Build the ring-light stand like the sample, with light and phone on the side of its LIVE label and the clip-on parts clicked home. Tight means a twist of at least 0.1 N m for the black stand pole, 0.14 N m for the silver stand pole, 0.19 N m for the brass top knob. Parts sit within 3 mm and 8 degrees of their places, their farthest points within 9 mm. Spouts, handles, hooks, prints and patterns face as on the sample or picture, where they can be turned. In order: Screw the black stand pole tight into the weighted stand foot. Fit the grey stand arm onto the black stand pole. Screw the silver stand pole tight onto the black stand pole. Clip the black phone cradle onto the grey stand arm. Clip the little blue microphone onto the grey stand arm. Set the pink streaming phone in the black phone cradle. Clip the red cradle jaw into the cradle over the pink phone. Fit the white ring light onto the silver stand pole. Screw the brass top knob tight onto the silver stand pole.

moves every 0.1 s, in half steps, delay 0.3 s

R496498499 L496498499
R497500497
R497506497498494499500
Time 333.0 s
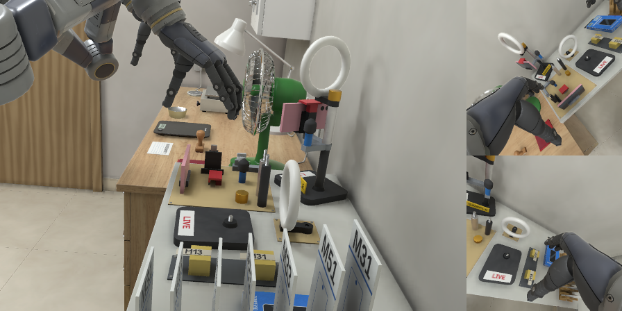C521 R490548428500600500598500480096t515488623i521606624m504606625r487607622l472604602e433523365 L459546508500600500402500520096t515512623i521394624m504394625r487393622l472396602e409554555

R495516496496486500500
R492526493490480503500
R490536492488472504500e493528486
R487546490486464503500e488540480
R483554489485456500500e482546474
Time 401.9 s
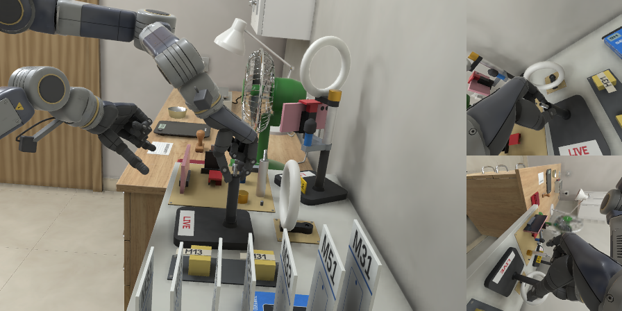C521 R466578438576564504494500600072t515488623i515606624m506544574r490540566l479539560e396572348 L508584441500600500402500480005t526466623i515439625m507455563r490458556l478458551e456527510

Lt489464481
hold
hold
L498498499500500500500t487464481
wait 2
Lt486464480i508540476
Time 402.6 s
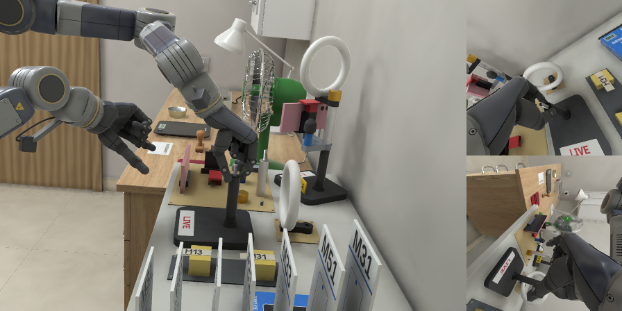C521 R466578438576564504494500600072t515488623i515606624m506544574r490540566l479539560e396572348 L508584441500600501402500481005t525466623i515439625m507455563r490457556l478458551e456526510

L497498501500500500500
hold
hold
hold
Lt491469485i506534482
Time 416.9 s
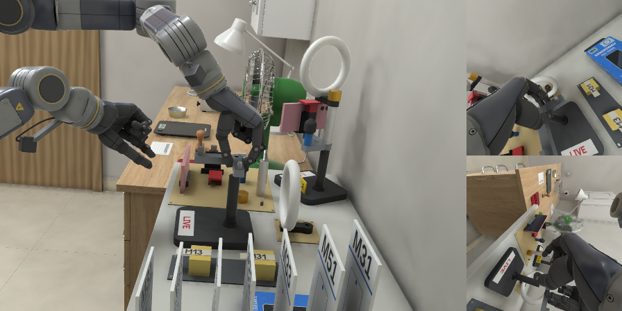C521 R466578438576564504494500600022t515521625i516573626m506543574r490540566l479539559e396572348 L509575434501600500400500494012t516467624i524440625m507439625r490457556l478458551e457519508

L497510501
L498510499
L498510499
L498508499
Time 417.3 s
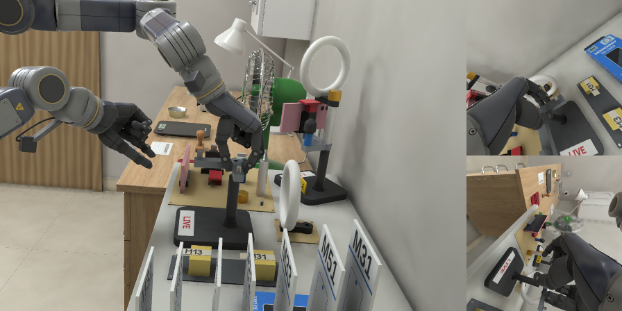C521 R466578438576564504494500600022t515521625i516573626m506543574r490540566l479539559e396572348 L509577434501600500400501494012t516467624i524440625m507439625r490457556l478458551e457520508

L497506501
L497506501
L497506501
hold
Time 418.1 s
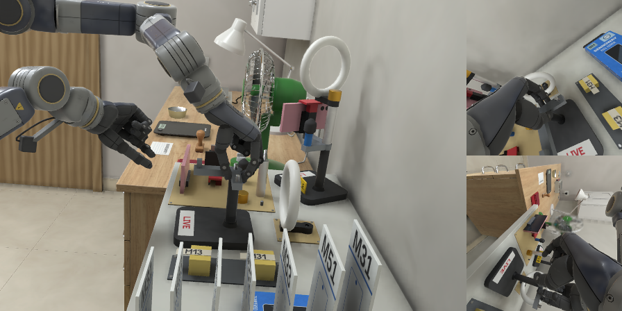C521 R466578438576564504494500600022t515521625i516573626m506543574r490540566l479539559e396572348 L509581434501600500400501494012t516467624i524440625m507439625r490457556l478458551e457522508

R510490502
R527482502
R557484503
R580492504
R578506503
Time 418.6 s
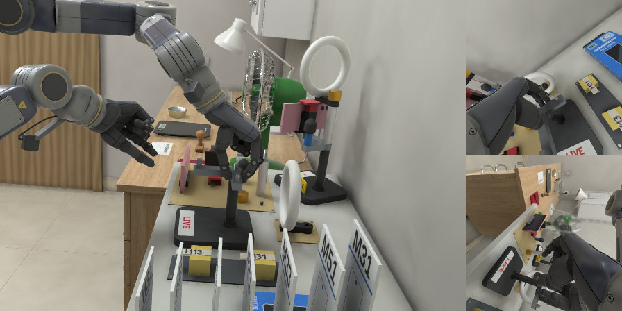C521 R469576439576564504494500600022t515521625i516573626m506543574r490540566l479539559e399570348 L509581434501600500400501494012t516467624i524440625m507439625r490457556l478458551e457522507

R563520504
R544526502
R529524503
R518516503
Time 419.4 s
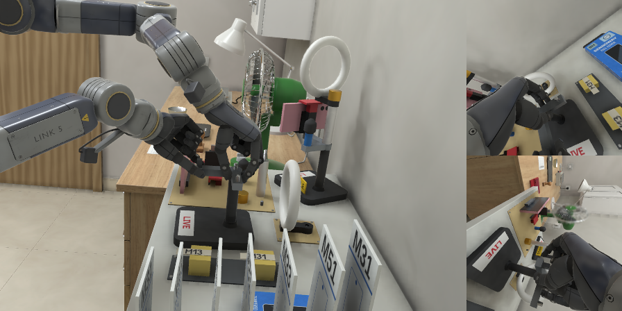C521 R491582440576565504494500600022t515521625i516573626m506543574r490540566l479539559e410565353 L509581434501600500400501494012t516467624i524440625m507439625r490457556l478458551e457522508

Rt500506500i500495500 Lt502475490
Rt500507500
Rt500507500i500494500
Rt500506500i500494500
Rt500505500i500494500
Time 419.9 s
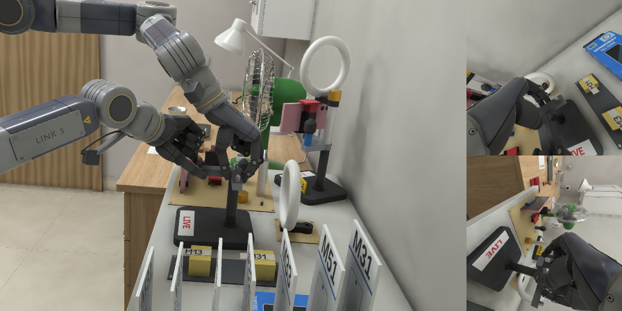C521 R491582440576564504494500600016t515525625i516569626m506543574r490540566l479539559e410565353 L509581434501600500400501494012t515467624i524440625m507439625r490457556l478458551e457522508

Rt500505500i500494500
Rt500501500i500494500
Rt500504499i500496499
Rt500509497i501492497m500500498r500500498l500500499
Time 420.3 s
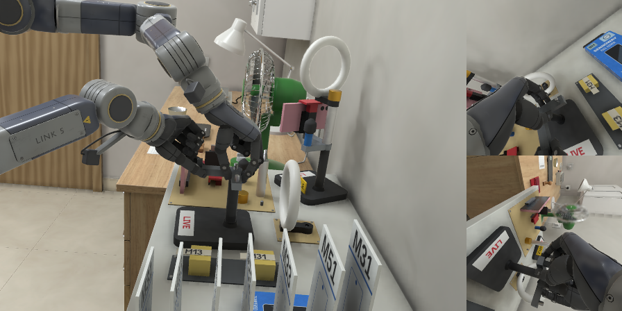C521 R491582440576564504494500600008t515530625i516563626m506543574r490540566l479539559e410565353 L509581434501600500400501494012t515467624i524440625m507439625r490457556l478458551e457522508

Rt501514496i502489496m500500497r500500497l501500497
Rt501514496i502488496m500500497r500500497
Rm500500497r500500497l501501497
Rm500500497r500500497
Rm500500497r500500497l500500498
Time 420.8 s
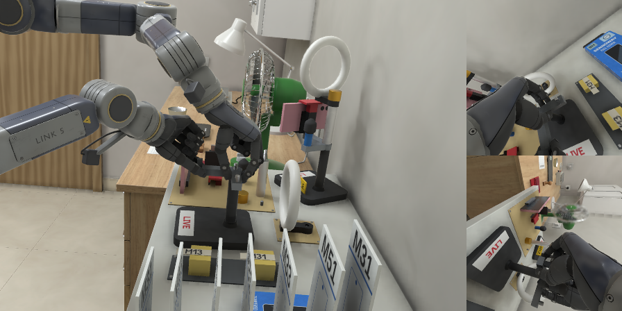C521 R491582440576564504494500600006t515531625i516561626m506544572r490540564l479539557e410565353 L509581434501600500400501494012t515467624i524440625m507439625r490457556l478458551e457522508

Rm500500497r500500497l500500498
hold
Rm500500497r500501497l500501498
hold
Rm500500497l500501498
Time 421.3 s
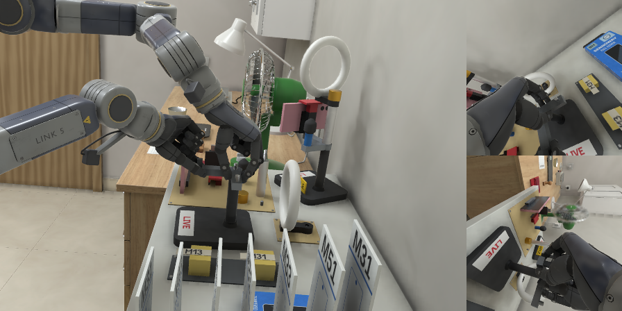C521 R491582440576564504494500600006t515531625i516561626m506544567r490540559l479540553e410565353 L509581434501600500400501494012t515467624i524440625m507439625r490457556l478458551e457522508

R497498503m500500497r499501499l500501499
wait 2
Rm500501499r500501499
Lt502487496i498507498m499506497
Lt501500500i500501500m500501500
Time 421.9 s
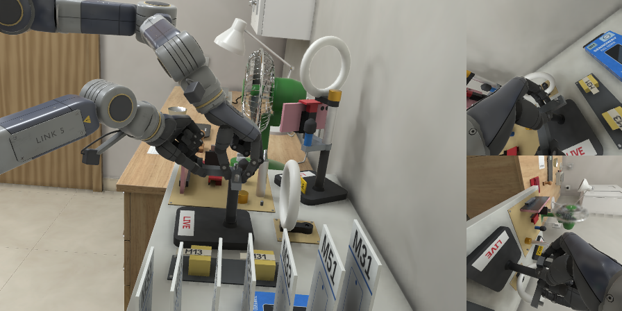C521 R491582440576564504494500600007t515531625i516561626m506545563r490542556l478541551e410565353 L509581434500600500400500494012t515467624i524440625m507439625r490457556l478458551e457522508

Lt500501500i500499500m500499500
Lt500502500i500497500m500497500
Lt500503500i500496500m500496500
Lt500507500i500492500m500493500r500501502l500501501
L497500501i500494500r500500504l501503503
Lt500503500r500501504l500501504
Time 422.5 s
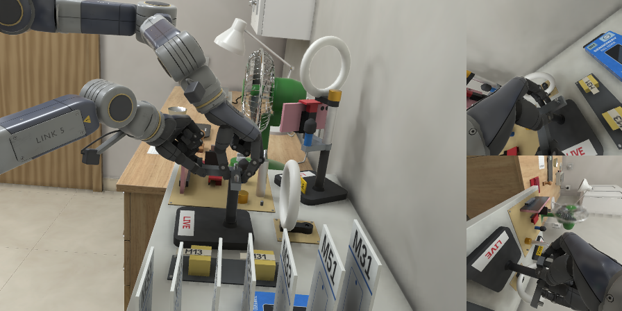C521 R491582440576564504494500600007t515531625i516561626m507545562r490542556l478541551e410565353 L509581434501600500400501494018t515470625i524438626m507437625r490457556l478458551e457522508

Lr500503504l500501503
Lr500502504l500499504
L497490501r500501505l501501504
L497478501l501501504
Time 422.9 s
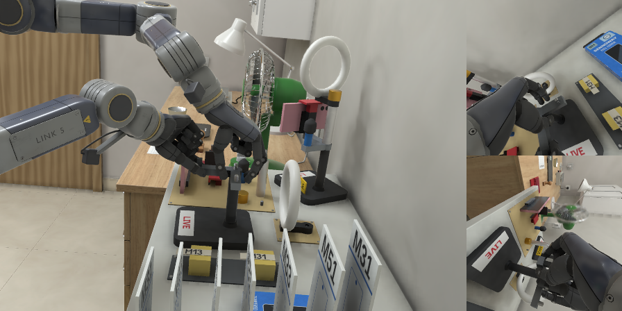C521 R491582440576564504494500600007t515532625i516561626m507545562r490542556l478541551e410565353 L509581434501600500400501494030t515476625i524431626m507431625r490458560l478460554e457522508

L498466499e501480496
Re500496500 L497458501r500500501e501474498
L495458517500496500500
L492466548500488500500
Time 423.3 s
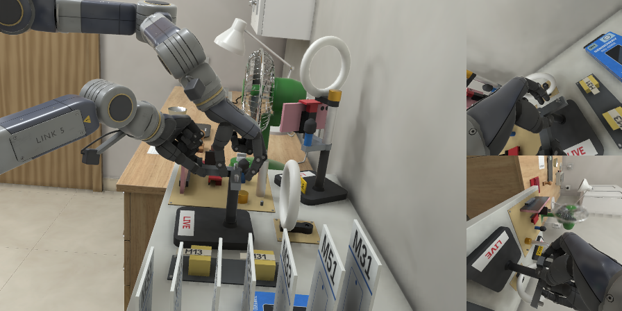C521 R491582440576564504494500600007t515532625i516561626m507545562r490542556l478541551e410564353 L509578434500600500400500493030t515476625i524431626m507431625r490460565l479461559e457520508

L495476561500486500500
L496490552500490500500
L497498533e491492522
Re503498497 L499498514500498500500e496494509
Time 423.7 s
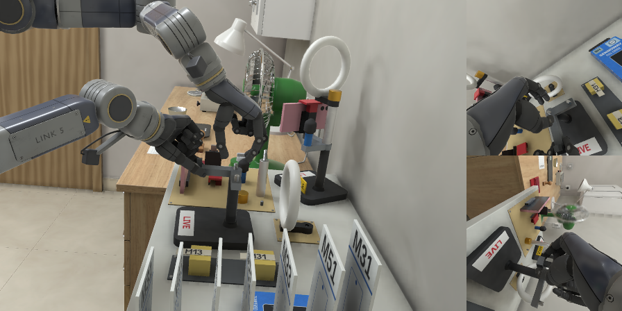C521 R491582440576564504494500600007t515532625i516561626m507545562r490542556l478541551e410564353 L508570441501600500401501488030t515476625i524431626m507431625r490460566l479461559e455516514

hold
L498498499
hold
hold
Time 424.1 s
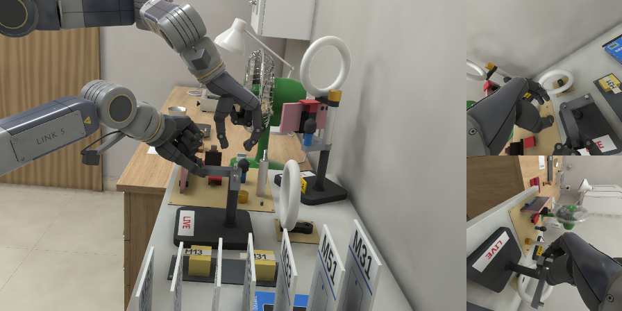C521 R491582440576564504494500600007t516532625i516561626m507545562r490542556l478541551e410564352 L508569447501600500401501484030t515476625i524431626m507431625r490460566l479461559e454515517

hold
Lt500504500i499494501m499504498
Lt500515502i497482502m498517486
Lt500527501i495472501m499523470
Lt500530498i495472497m501519460
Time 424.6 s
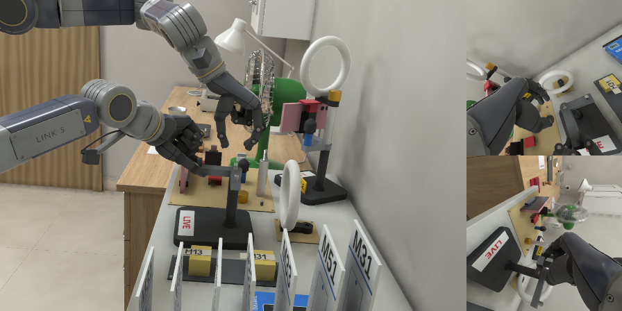C521 R491582440576564504494500600007t516532625i516561626m507545562r490542556l478541551e410564352 L508569447501600500401501484031t515477625i524430626m506432625r490460566l479461559e454515517

Lt501521496i494482495m501508467
Lm501503484
Lm500501494
Lm500500496
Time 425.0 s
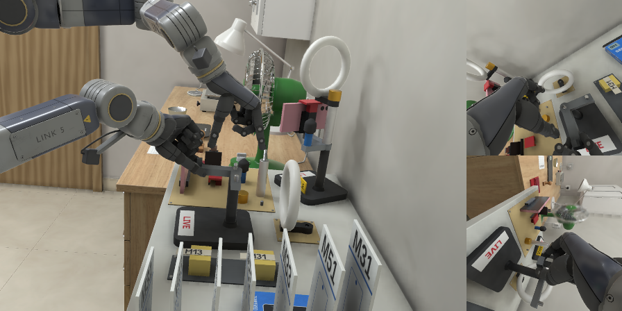C521 R491582440576564504494500600007t516532625i516561626m507545562r490542556l478541551e410564352 L508569447501600500401501484065t515508624i518400626m506456582r490460566l479461559e454515517

L497498501t500491501i500503500
L499498513500498500500t500482501i500511500
L502500527500496500500
L506502550500492500500t499486501i499507499
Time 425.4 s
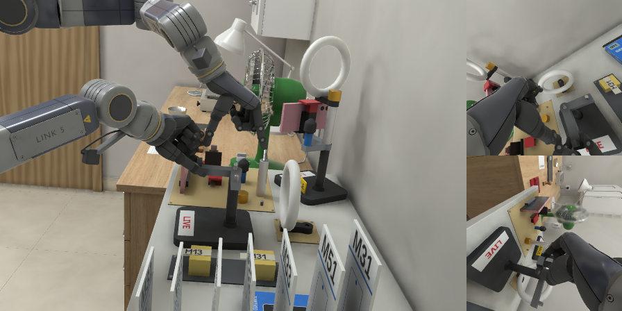C521 R491582440576564504494500600007t516532625i516561626m507545562r490542556l478541551e410564352 L508569447501600500401501484066t516510623i516400626m506457575r490460566l479461559e454515517

L513504570500490500500t499486500i499509499e480500544
L522508580500488500500t500486500i500512500e481504542
L528510582500486500500t500490500i500511500e480506539
L535512579500486500500t500498500e483510532
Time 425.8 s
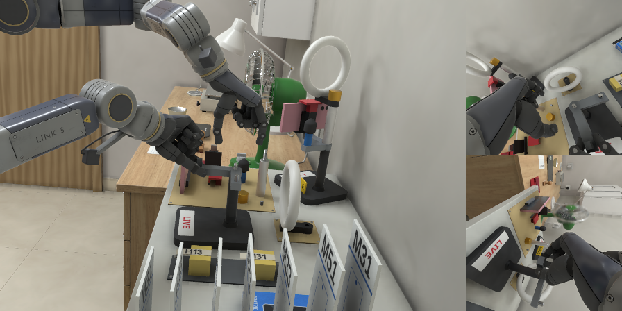C521 R491582440576564504494500600007t515532625i516561626m507545562r490542556l478541551e410565352 L510570457501600500402501479039t515489625i515413625m506457574r490460566l479461559e451516524

L543516575500486500500t500499500i500505500e490516520
L547520566500486500500t500501500i500503500e494510510
L543528554500488500500t501491498i501511498m500500498r500500498l500500499
L534522535500490500500t500497500i500504500m500499500r499500500l500499500
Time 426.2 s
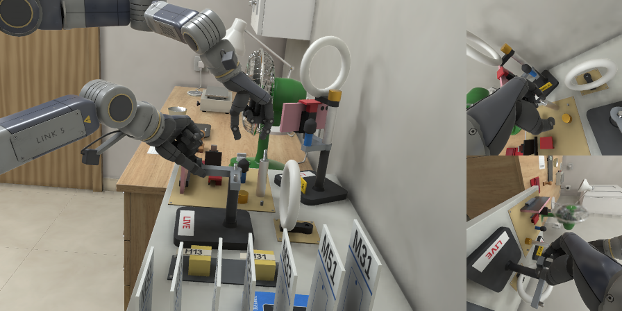C521 R491582440576564504494500600007t516532625i516561626m507545562r490542556l478541551e410564352 L519573475500600500405500469026t515481624i515424625m506457574r490460566l479461559e447518532

L517518517501492498500t501489498i501511498m500500498r500500498l500499498
L504512506t500503501i500497501m500500501r500500501l500500501
hold
Li499494501m500500502
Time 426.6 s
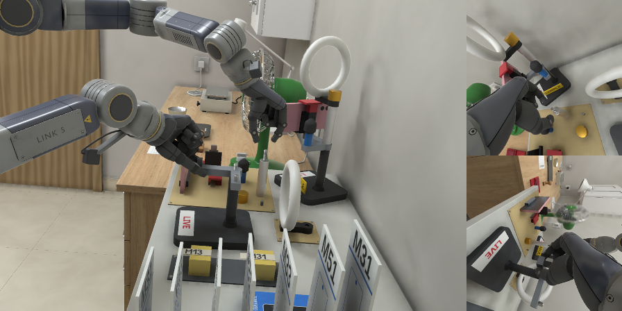C521 R491582440576564504494500600007t516532625i516561626m507545562r490542556l478541551e410564352 L527579484500600500408500461016t515475624i516432625m506456573r490460565l478460559e448521532

hold
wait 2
L497496497
hold
hold
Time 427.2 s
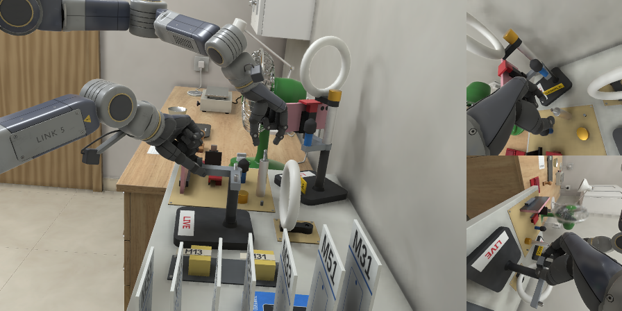C521 R491582440576564504494500600007t516532625i516561626m507545562r490542556l478541551e410564352 L527579484500600500408500461021t515479625i515428625m506457574r490460566l478461560e448521532

hold
L498510499
L500524500
L498536499
L498540499
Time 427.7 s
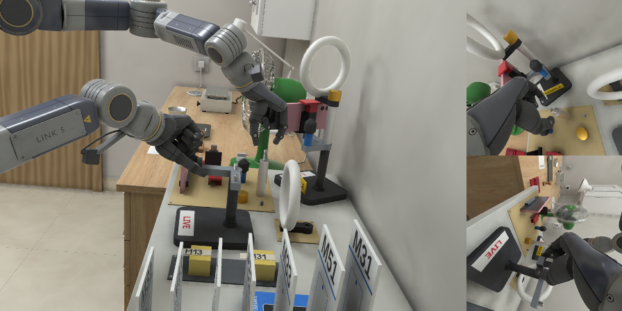C521 R491582440576564504494500600007t516532625i516561626m507545562r490542556l478541551e410564352 L527579484500600500408500461021t515479625i515428625m506457574r490460566l478461560e448521531

L498534499e503516493
L496526499e502508494
L498518499
L498512499
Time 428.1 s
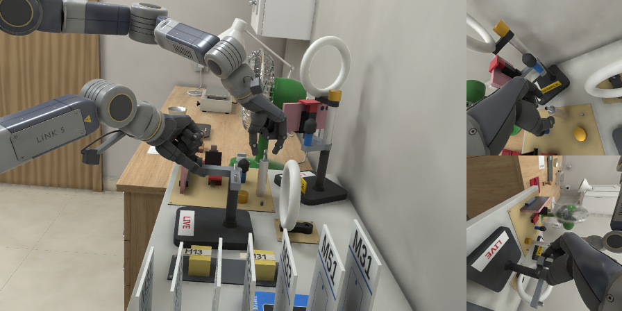C521 R491582440576564504494500600007t516532625i516561626m507545562r490542556l478541551e410564352 L527587484500600500408500461021t515479625i515428625m506457574r490460566l478461560e448526531

hold
hold
Lt500495500i500504500
Lt500494500i500505500
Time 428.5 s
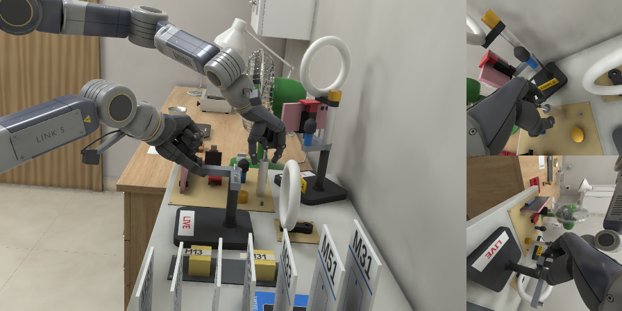C521 R491582440576564504494500600007t516532625i516561626m507545562r490542556l478541551e410564352 L527591483500600500408500461021t515479625i515428625m506457574r490460566l478461560e448527530

Lt500494500i500505500
Lt500495500i500505500
Lt500495500i500505500
Lt500496500i500506500
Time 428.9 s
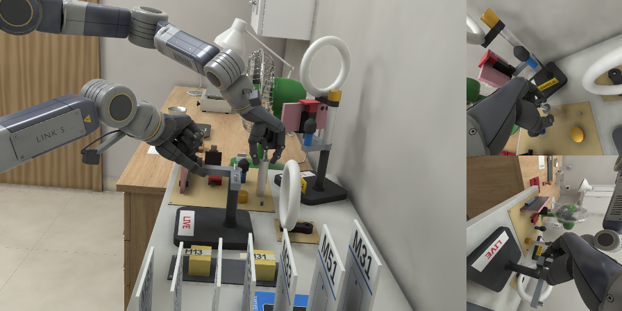C521 R491582440576564504494500600007t516532625i516561626m507545562r490542556l478541551e410564352 L527591483500600500408500461014t515473625i515432626m506457574r490460566l478461560e448527530

Lt499498500i500506500
Lt500495498i501506498m500500499l501500499
L498500499t501489497i502510497m500500497r500500497l501500497
Lt502484495i502513495
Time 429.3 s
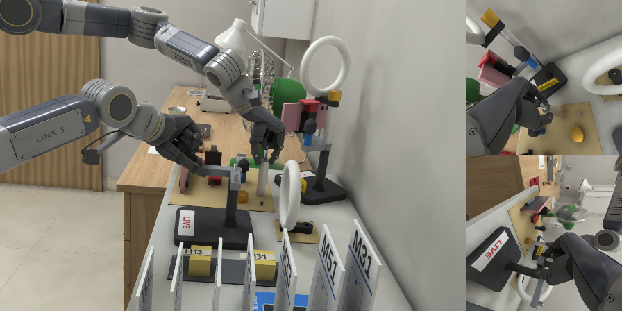C521 R491582440576564504494500600007t516532625i516561626m507545562r490542556l478541551e410564352 L527591483500600500408500461009t515470625i515436626m506457574r490460566l478461560e448527530

Lm500500497r500500497l501500497
Lt502484495i502514495m500500497r500500497l501500497
Lt501489497i501510497m500500497
Lt501493499i501506499m500500497r500500497l500500498
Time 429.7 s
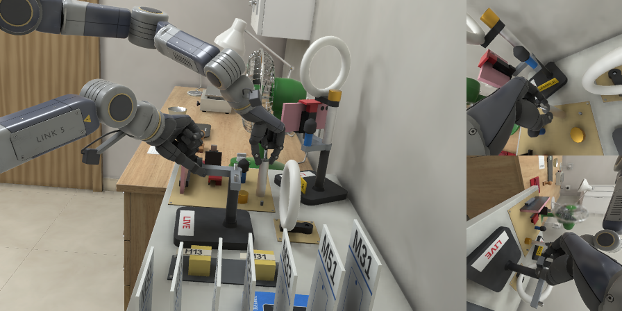C521 R491582440576564504494500600007t516532625i516561626m507545562r490542556l478541551e410564352 L527591483500600500408500461007t515469624i515438625m506456571r490460563l479461557e448527530

Lm500500497r500499497l500499498
L496496499m500500497
L496488499i501507498l500499499
L496476499
